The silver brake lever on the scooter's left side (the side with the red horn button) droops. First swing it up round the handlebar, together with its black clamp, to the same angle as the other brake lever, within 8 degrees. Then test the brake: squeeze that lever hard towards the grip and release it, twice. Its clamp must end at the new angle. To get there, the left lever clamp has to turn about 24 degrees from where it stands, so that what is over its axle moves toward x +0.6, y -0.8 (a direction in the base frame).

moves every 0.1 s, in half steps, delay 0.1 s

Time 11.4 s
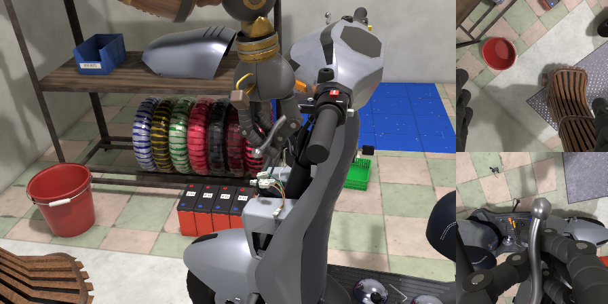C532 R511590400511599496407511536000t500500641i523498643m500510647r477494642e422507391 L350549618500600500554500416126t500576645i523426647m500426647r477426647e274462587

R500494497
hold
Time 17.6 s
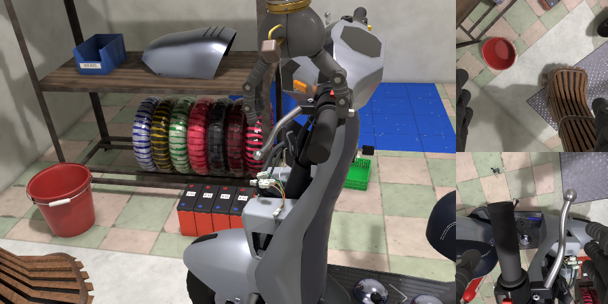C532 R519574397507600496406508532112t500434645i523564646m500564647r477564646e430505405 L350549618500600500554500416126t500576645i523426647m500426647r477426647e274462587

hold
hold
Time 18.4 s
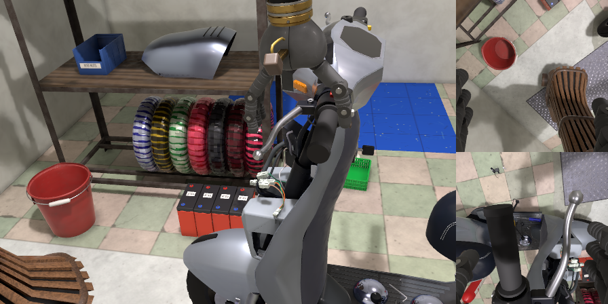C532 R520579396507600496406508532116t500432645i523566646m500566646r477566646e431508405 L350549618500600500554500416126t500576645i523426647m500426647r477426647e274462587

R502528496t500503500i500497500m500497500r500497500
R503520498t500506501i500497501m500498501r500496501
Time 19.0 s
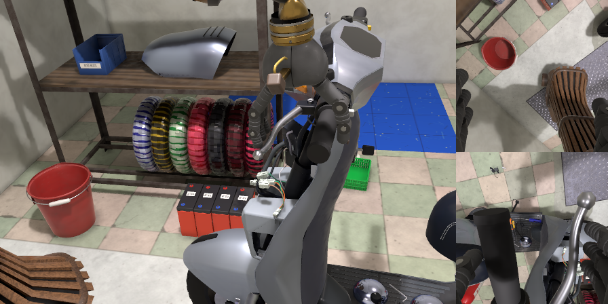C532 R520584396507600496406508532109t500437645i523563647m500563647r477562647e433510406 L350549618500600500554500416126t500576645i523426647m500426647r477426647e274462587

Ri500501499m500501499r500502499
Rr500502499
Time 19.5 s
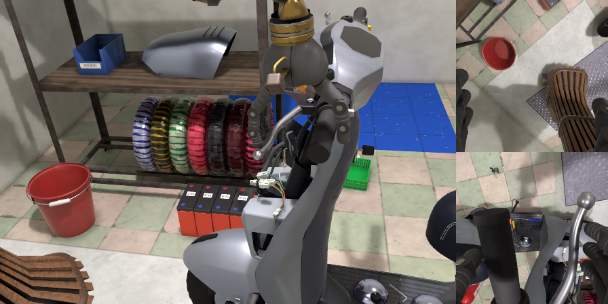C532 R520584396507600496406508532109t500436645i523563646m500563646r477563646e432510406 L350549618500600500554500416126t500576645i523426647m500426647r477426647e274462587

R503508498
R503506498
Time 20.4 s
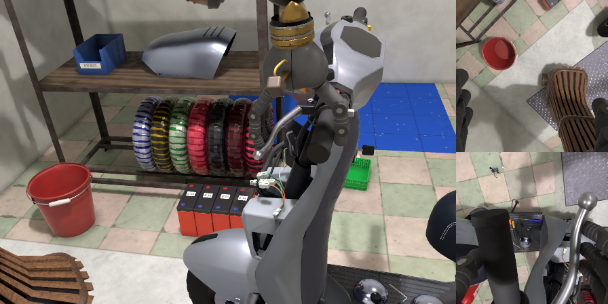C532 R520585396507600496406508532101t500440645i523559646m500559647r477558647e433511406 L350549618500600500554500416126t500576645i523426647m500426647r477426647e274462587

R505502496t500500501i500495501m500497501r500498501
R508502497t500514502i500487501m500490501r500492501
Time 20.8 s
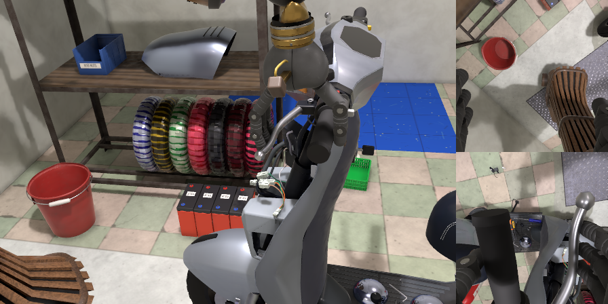C532 R521585396507600496406508532094t500443646i523556647m500555647r477553647e433511407 L350549618500600500554500416126t500576645i523426647m500426647r477426647e274462587

R512504493t500528497i500482499m500481499r500479498
R511502494t500528495i500486499m500482499r500478498
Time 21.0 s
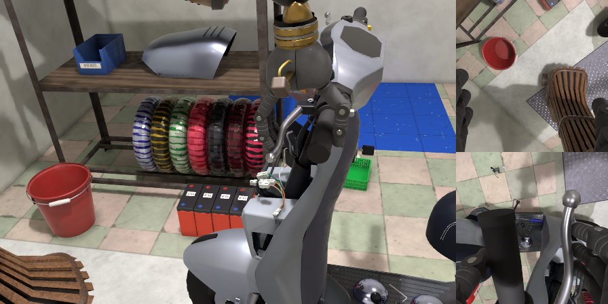C532 R522585396508600496406508532081t500450646i523548647m500549647r477549647e434513408 L350549618500600500554500416126t500576645i523426647m500426647r477426647e274462587

R509502496t500527494i500488498m500483498r500477497
R510502497503502500500t500528493i500489498m500482497r500475496
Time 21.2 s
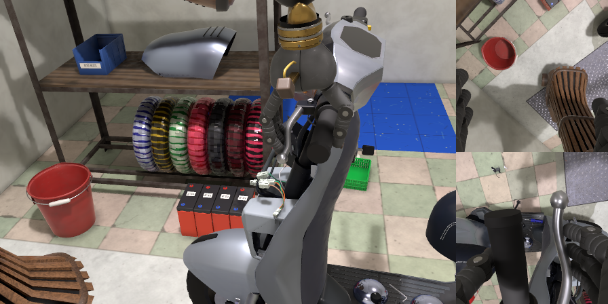C532 R523585395508600496405508531067t500457646i523539647m500542647r477544647e435515409 L350549618500600500554500416126t500576645i523426647m500426647r477426647e274462587

R509500498t500530491i500487497m500479496r500471494
R506500498t500530491i500487498m500479496r500470494
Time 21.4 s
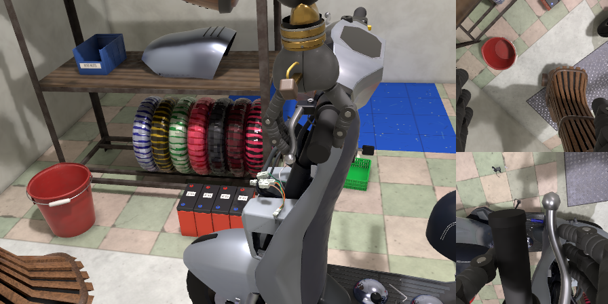C532 R524586395508600496405508531061t500460645i523535647m500539647r477542647e436517411 L350549618500600500554500416126t500576645i523426647m500426647r477426647e274462587

Rm500479496r500469494
hold
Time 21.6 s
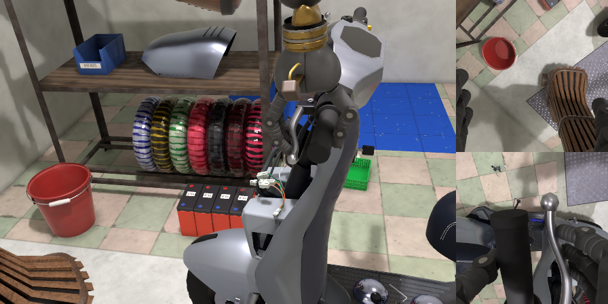C532 R524586394507600497405508531057t500463644i523533646m500537647r477541647e437518411 L350549618500600500554500416126t500576645i523426647m500426647r477426647e274462587

hold
hold
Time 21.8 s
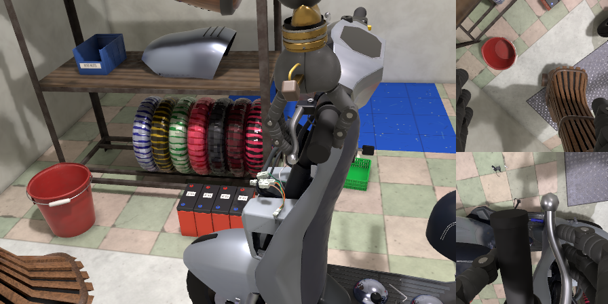C532 R524586394508600497405508531056t500463644i523533646m500537647r477541647e437518411 L350549618500600500554500416126t500576645i523426647m500426647r477426647e274462587

hold
L500500497
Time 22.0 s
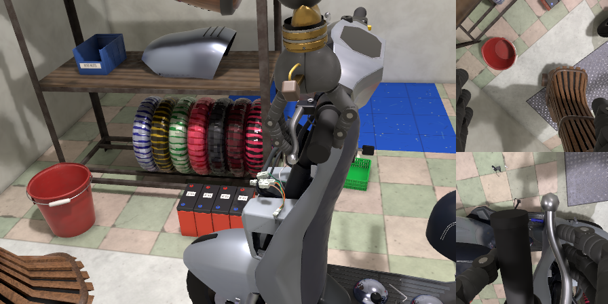C532 R524586394508600497405508530056t500463644i523533646m500537647r477541647e437518411 L350549618500600500553500416126t500576645i523426647m500426647r477426647e275462587

hold
R504496502 L502502499
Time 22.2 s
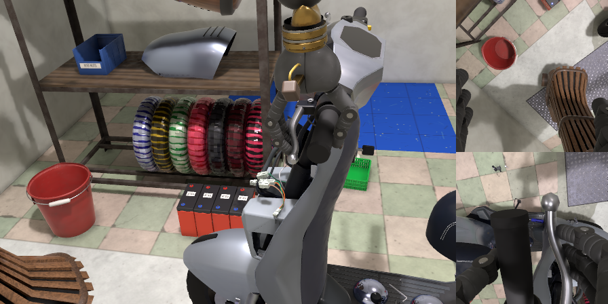C532 R524586394508600497405509530056t500463644i523533646m500536647r477540647e437518411 L349549618500600500554500416126t500576645i523426647m500426647r477426647e274462587

R504496499
hold
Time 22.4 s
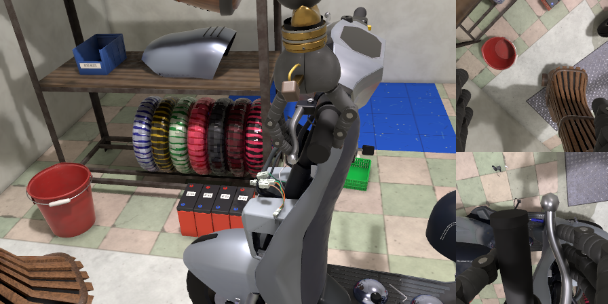C532 R524586394508600497405508530056t500463644i523532646m500536647r477540647e437518411 L349549618500600500554500416126t500576645i523426647m500426647r477426647e274462587

L502500496
L502500496
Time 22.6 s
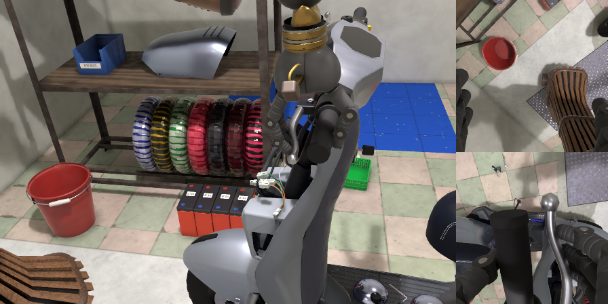C532 R524586394508600497405508531056t500463644i523533646m500536647r477540647e437518411 L350549618500600500553500415126t500576645i523426647m500426647r477426647e274462587

Rt500521495i500491498m500485497r500478496
R503498500t500507499i500497499m500495499r500492499
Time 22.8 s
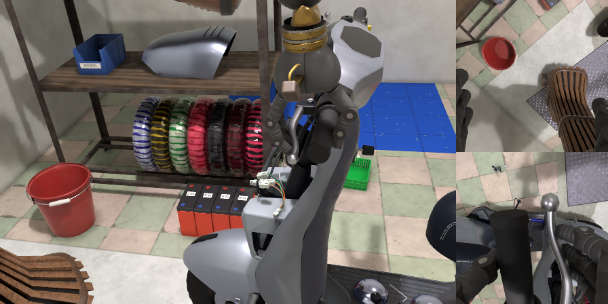C532 R524586394508600497405508530056t500463644i523533646m500536647r477540647e437518411 L350549618500600500553500415126t500576645i523426647m500426647r477426647e275462586

R501500502t500499500i500501500m500501500r500501500
R498500501t500498500i500502500m500502500r500502500
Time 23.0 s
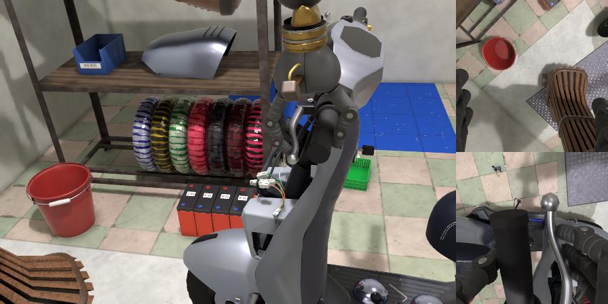C532 R524586394508600497405508531057t500462644i523533646m500537647r477541647e437518411 L350549618500600500553500416126t500576645i523426647m500426647r477426647e275462587

R497500502t500498500i500502500m500502500r500502500
R497500502t500499500i500499500m500499500r500501500
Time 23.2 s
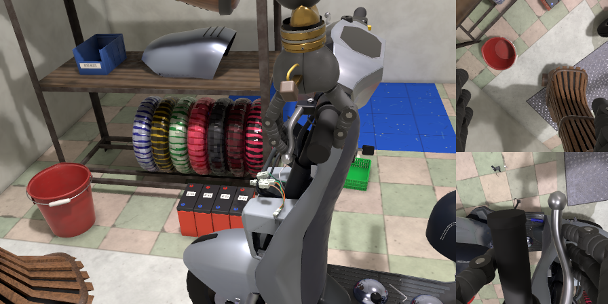C532 R524586395508600497405508531066t500458644i523539647m500542647r477546647e436517410 L350549618500600500554500416126t500576645i523426647m500426647r477426647e275462587

R494498502t500492501i500509500m500506500r500508500
R494498502t500483500i500518499m500515499r500516499
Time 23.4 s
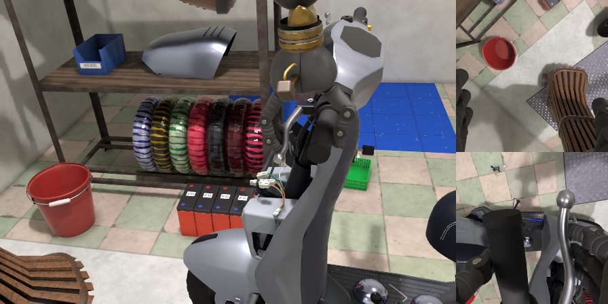C532 R523586395508600497406508532073t500455644i523543647m500545647r477548647e435515409 L350549618500600500554500416126t500576645i523426647m500426647r477426647e274462587

R494496502t500480499i500521498m500519499r500519499
R494496499t500482499i500515498m500515499r500515499
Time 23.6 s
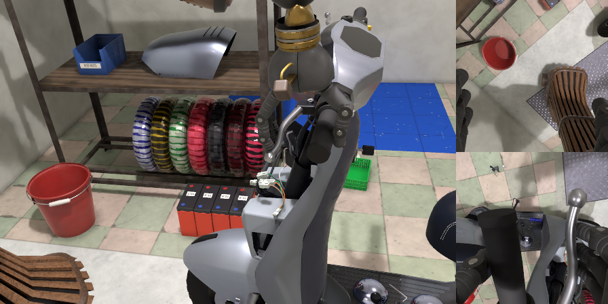C532 R522586396507600497406508532083t500450645i523550647m500551647r477552647e434513408 L350549618500600500554500416126t500576645i523426647m500426647r477426647e274462587

R493498498t500497500i500504499m500505499r500501500
Rt500498500i500500501m500501500r500499500
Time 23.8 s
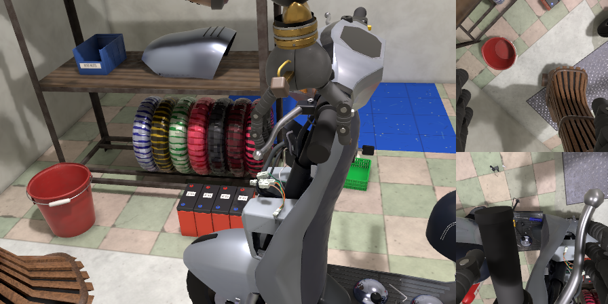C532 R522585396508600497406508532107t500439644i523565646m500563646r477564646e434512407 L350550618500600500554500416126t500576645i523426647m500426647r477426647e274462587

Rt500501501i500496502m500497501r500496501
R500502497m500497501r500498500 L500500497
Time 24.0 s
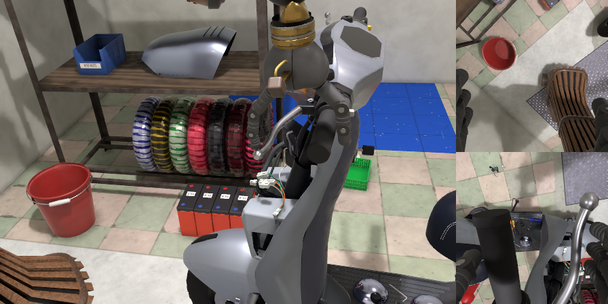C532 R520585396508600497406508532112t500436644i523567645m500566646r477565646e433511406 L350549618500600500553500415126t500576645i523426647m500426647r477426647e274462587

R503504500t500505501i500494501m500494501r500495501
R501504502t500511500i500488500m500487500r500488500 L499500498
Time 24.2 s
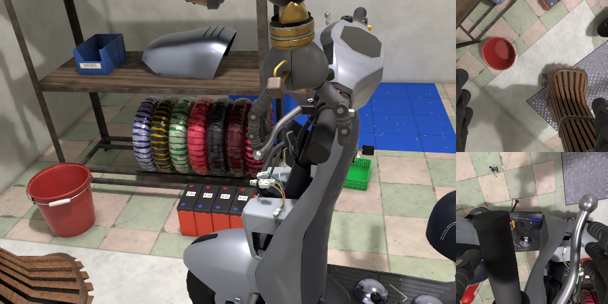C532 R520585396507600497406508532112t500435645i523565647m500565646r477564647e433511406 L350549618500600500553500415126t500576645i523426647m500426647r477426647e275462587

Ri500489500m500488500r500488500
Ri500501500m500488500r500489500
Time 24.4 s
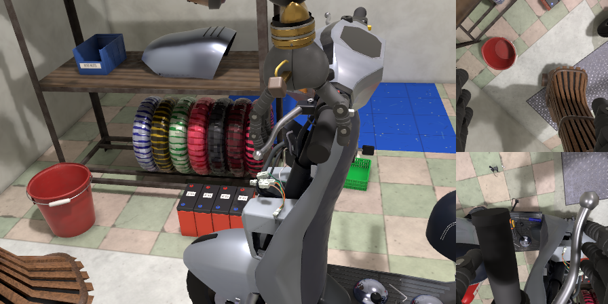C532 R521585396507600497406508532107t500437645i523562647m500562647r477562647e433511406 L350550618500600500554500416126t500576645i523426647m500426647r477426647e274462587

R501500494t500494500m500502500r500489500
R504500492t500501501i500495500m500497500r500498500
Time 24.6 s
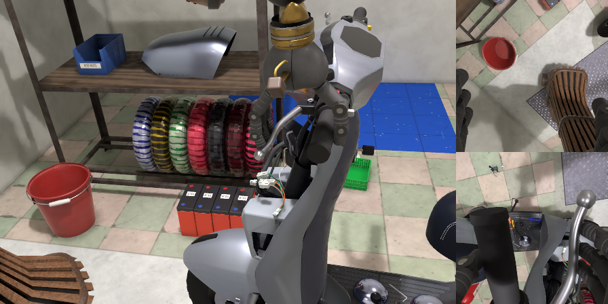C532 R520585397507600497406508532095t500442645i523558647m500555646r477553647e433511406 L350549618500600500554500416126t500576645i523426647m500426647r477426647e274462587

R507500492t500516502i500487501m500490501r500493501
R510502493t500530500i500481500m500482500r500485500
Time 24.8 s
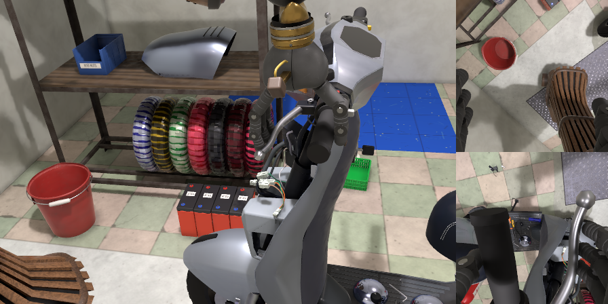C532 R520585396507600497406508532099t500440645i523559647m500556646r477553647e433511406 L350549618500600500554500416126t500576645i523426647m500426647r477426647e274462587

R514502492t500531499i500482501m500482501r500483500
R512502493t500530496i500482499m500480499r500479498
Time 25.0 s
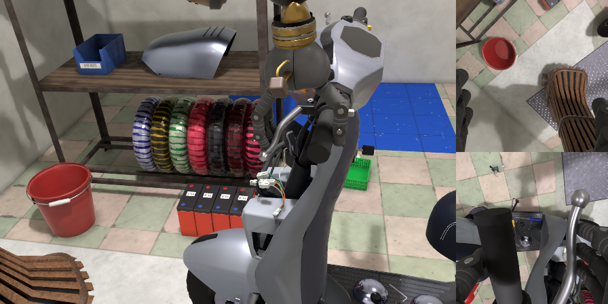C532 R521585396508600497406508532090t500446646i523554647m500553647r477552647e434512407 L350549618500600500554500416126t500576645i523426647m500426647r477426647e274462587

R511502494t500527495i500486499m500481498r500478498
R509502496t500526494i500488498m500481497r500476497
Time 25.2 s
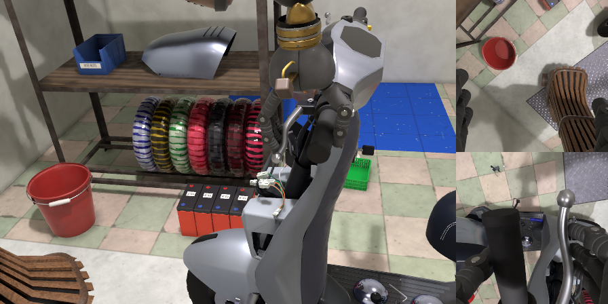C532 R523585395508600497405508531072t500455646i523543647m500545647r477547647e435514409 L350549618500600500554500416126t500576645i523426647m500426647r477426647e274462587

R508500497t500527493i500489498m500482497r500475496
R508500497t500530492i500487498m500478497r500470495
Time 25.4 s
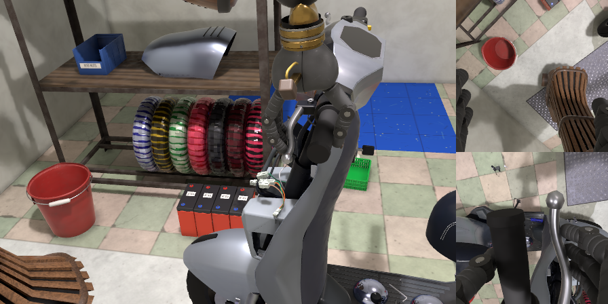C532 R524586395508600497405508531063t500459645i523537647m500540647r477543647e436516410 L350549618500600500554500416126t500576645i523426647m500426647r477426647e274462587

R508500497t500530491i500488498m500479496r500470494
hold
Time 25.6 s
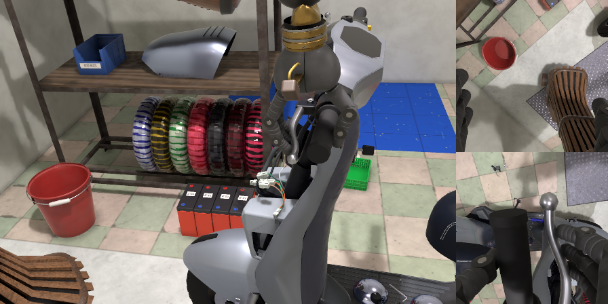C532 R524586395507600497405508531057t500462644i523533646m500537646r477541647e437517411 L350549618500600500554500416126t500576645i523426647m500426647r477426647e274462587

hold
hold
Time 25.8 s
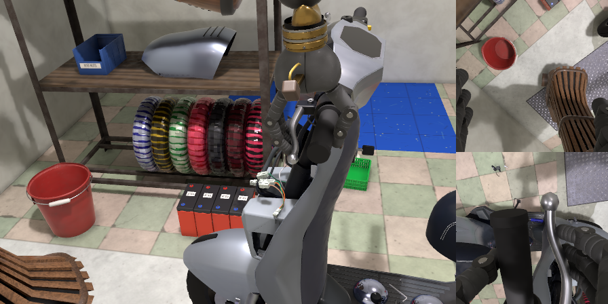C532 R524586395507600497405508530057t500462644i523533646m500537647r477541647e437518411 L350549618500600500554500416126t500576645i523426647m500426647r477426647e274462587

hold
R503496498
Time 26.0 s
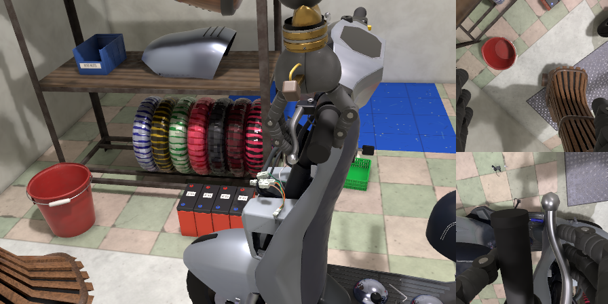C532 R525586394508600497405508530056t500463644i523533646m500537647r477541647e437518411 L350549618500600500554500416126t500576645i523426647m500426647r477426647e274462587

hold
hold
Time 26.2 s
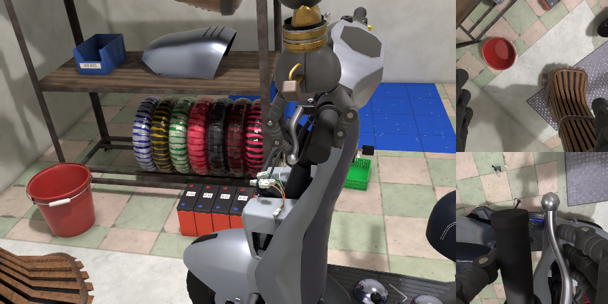C532 R525586394508600497405508530056t500463644i523533646m500537647r477541647e437518411 L350549618500600500554500416126t500576645i523426647m500426647r477426647e274462587

Rt500527493i500488498m500478496r500469494
L499500496
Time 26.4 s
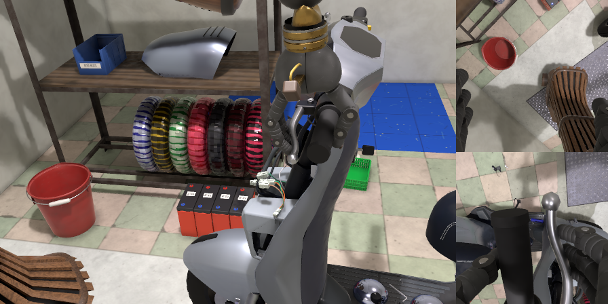C532 R525586395508600497405508530056t500463644i523533646m500537647r477541647e437518411 L350549618500600500554500416126t500576645i523426647m500426647r477426647e274462587

R504496502
R504496499
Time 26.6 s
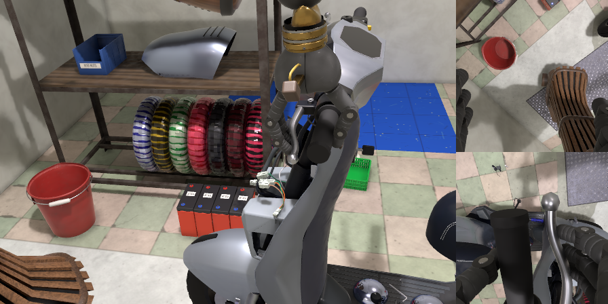C532 R524586395508600497405508530056t500463644i523533646m500536647r477541647e437518411 L349549618500600500554500416126t500576645i523426647m500426647r477426647e274462587

hold
hold
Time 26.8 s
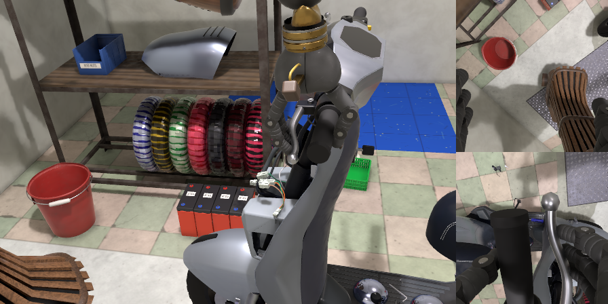C532 R524586395508600497405508530056t500463644i523533646m500536647r477541647e437518411 L350549618500600500553500415126t500576645i523426647m500426647r477426647e274462586

R502498499t500514497i500494499m500489498r500484498
R500500500t500501500i500499500m500499500r500499500
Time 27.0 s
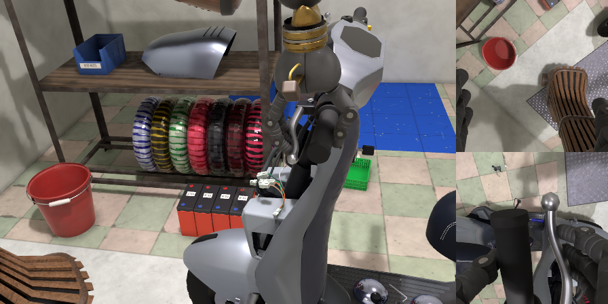C532 R524586395508600497405508530056t500463644i523533646m500536647r477541647e437518411 L350549618500600500553500415126t500576645i523426647m500426647r477426647e274462587

R497500500t500499500i500502500m500502500r500501500
R494500502t500498500i500503500m500503500r500503500 L500502497
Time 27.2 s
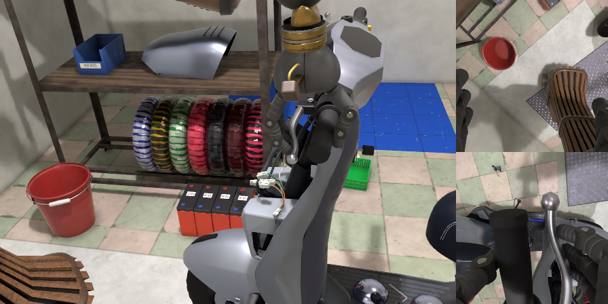C532 R524586395508600497405508531061t500460644i523535646m500539647r477543647e436517411 L350549618500600500553500416126t500576645i523426647m500426647r477426647e274462587

R495500504t500499500i500500499m500501500r500501500
R494498502t500496500i500505500m500503500r500504500
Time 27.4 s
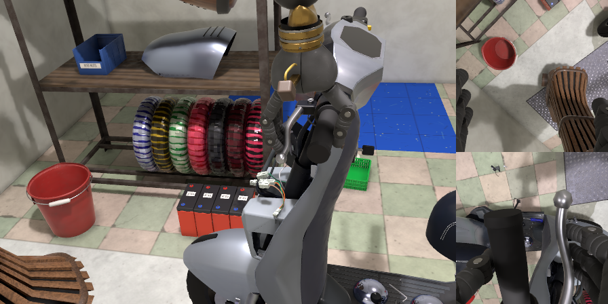C532 R523586395508600497405508531069t500456644i523541647m500543647r477546647e436516410 L350549618500600500553500416126t500576645i523426647m500426647r477426647e274462587

R494498502t500488501i500513500m500511500r500513500
R494496502t500482500i500519499m500519499r500521499
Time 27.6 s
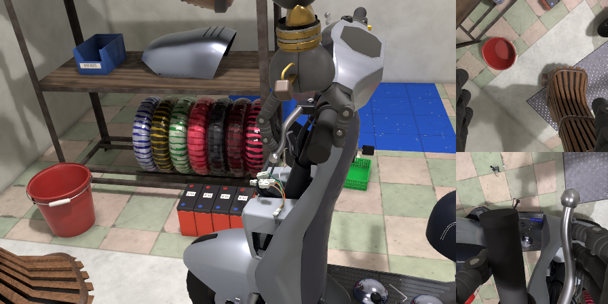C532 R523586395508600497406508532077t500452644i523546646m500547647r477548647e435514409 L350549618500600500554500416126t500576645i523426647m500426647r477426647e274462587

R492496499t500482499i500517498m500516498r500519498
R492498496t500494500i500505500m500506499r500503500 L499498496
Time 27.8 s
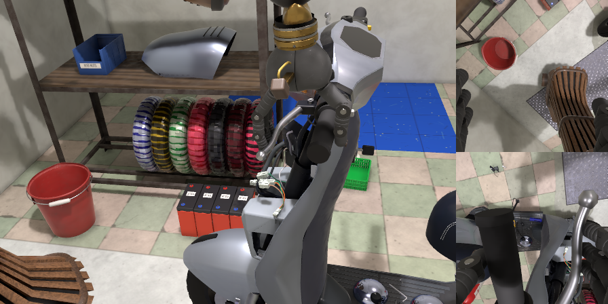C532 R521585396508600497406508532102t500441645i523562646m500561647r477563647e434512407 L350550618500600500553500415126t500576645i523426647m500426647r477426647e274462587

R496502498t500496500i500504500m500504499r500501500
R502504499i500499501m500499500r500497500
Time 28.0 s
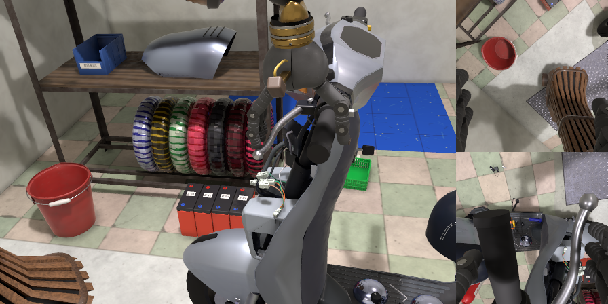C532 R520585396508600497406508532111t500436644i523566645m500565646r477568646e433511406 L350549618500600500553500416126t500576645i523426647m500426647r477426647e274462587

Rt500498500i500497501m500498501r500497500
R502500499t500496500i500500501m500501501r500501500
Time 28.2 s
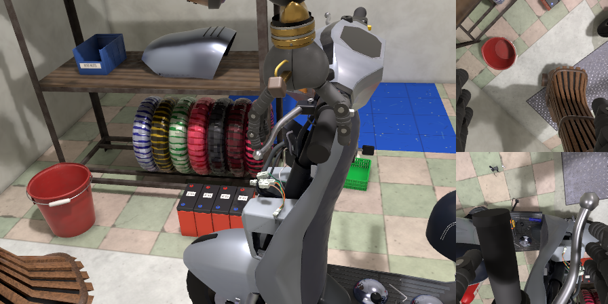C532 R521585396507600497406508532112t500436645i523566646m500565646r477565646e433511406 L350549618500600500554500416126t500576645i523426647m500426647r477426647e274462587

R499490498t500491501i500506501m500506501r500506501
R495478494
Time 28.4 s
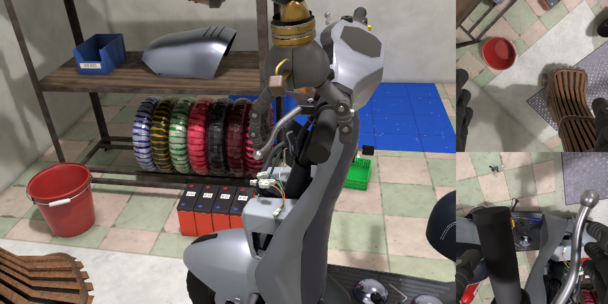C532 R521585396507600497406508532112t500435644i523565646m500564646r477564646e433511406 L350549618500600500554500416126t500576645i523426647m500426647r477426647e274462587

R495460494t500493500i500506500m500507500r500507500
R493446498i500503500
